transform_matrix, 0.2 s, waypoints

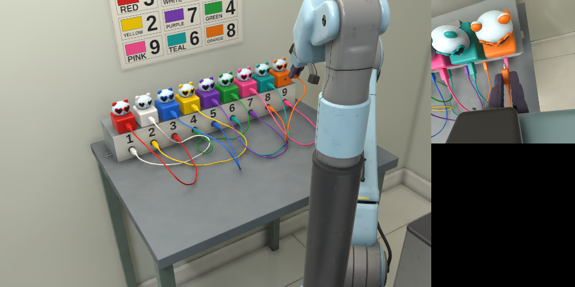R 649 -314 143, 50 0 -86, -1 -100 0, 11. Base. Camera -337 468 666, 76 -39 -52, -48 -88 -5
matrix: 0.865 -0.007 0.502 0.649 -0.007 -1.000 -0.002 -0.314 0.502 -0.002 -0.865 0.143; gripper: 0.011
base: 0.000 0.000 0.000

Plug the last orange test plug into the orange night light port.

matrix: 0.865 0.000 0.502 0.649 0.000 -1.000 0.000 -0.313 0.502 0.000 -0.865 0.143; gripper: 0.000
